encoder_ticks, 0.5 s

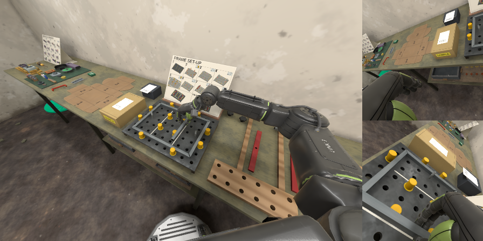R joints 77 42 -81 94 79 -54 2, 540 -109 927, 0 0 -100, 65 76 0, 10, tips 14 34 124, 23 59 125, 6 60 126, -10 43 56, -22 42 51. L joints 74 107 -35 120 104 -86 20, 303 432 1178, 0 0 -100, -100 0 0, 96, tips 15 12 123, 21 -106 124, 4 -106 125, -13 -107 122, -28 -104 102. Torso joints 419. Base. Head -10 45. Camera 102 -12 1390, 70 -13 -71, -18 -98 0
2919,2524,1128,3118,2944,1437,2076,10,14,34,124,23,59,125,6,60,126,-10,43,56,-22,42,51,2893,3270,1653,3418,3228,1066,2272,96,15,12,123,21,-106,124,4,-106,125,-13,-107,122,-28,-104,102,419,0,0,2048,1933,2559

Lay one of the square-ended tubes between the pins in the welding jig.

2906,2513,1123,3104,2938,1448,2064,0,16,49,119,22,51,122,6,53,122,-10,42,56,-22,42,51,2893,3271,1652,3418,3229,1066,2271,96,15,12,123,21,-106,124,4,-106,125,-13,-107,122,-28,-104,102,419,0,0,2048,1934,2559
